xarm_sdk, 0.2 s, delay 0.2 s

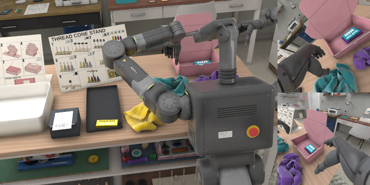R 610 -244 174, -15 57 -81, 89 43 14, 96, tips 15 -12 123, 21 104 125, 4 107 125, -13 107 122, -28 104 102. L 539 105 131, 0 -1 -100, -100 3 0, 53, tips 15 -13 124, 21 -81 126, 4 -81 126, -12 -81 121, -27 -83 109. Base. Camera -812 390 856, 83 -5 -56, -10 -99 -5
right.set_servo_cartesian([609.8, -244.2, 174.1, 170.2, -34.6, 121.3])
right.set_gripper_position(850)
right.move_thumb(14.7, -12.3, 122.7)
right.move_index(21.0, 104.1, 124.8)
right.move_middle(3.6, 106.6, 125.5)
right.move_ring(-12.5, 106.7, 121.8)
right.move_little(-28.1, 104.2, 102.3)
left.set_servo_cartesian([539.0, 104.8, 131.0, -180.0, -0.4, -91.5])
left.set_gripper_position(470)
left.move_thumb(14.9, -13.0, 124.2)
left.move_index(21.1, -80.9, 125.6)
left.move_middle(3.9, -81.4, 125.5)
left.move_ring(-12.3, -81.4, 121.5)
left.move_little(-27.1, -82.9, 109.2)
base.move(0.0, 0.0, 0.0)

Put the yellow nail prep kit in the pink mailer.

right.set_servo_cartesian([609.8, -244.1, 174.4, 170.2, -34.5, 121.4])
right.move_thumb(14.7, -12.4, 123.5)
right.move_index(21.0, 106.0, 124.5)
right.move_middle(3.6, 106.8, 125.4)
right.move_little(-28.5, 104.4, 101.9)
left.set_servo_cartesian([483.5, 198.0, 130.1, -180.5, -2.1, -92.8])
left.set_gripper_position(441)
left.move_thumb(14.9, -14.1, 124.2)
left.move_index(20.6, -79.3, 125.6)
left.move_middle(3.9, -79.5, 125.5)
left.move_ring(-12.2, -80.3, 121.4)
left.move_little(-27.1, -82.0, 109.2)
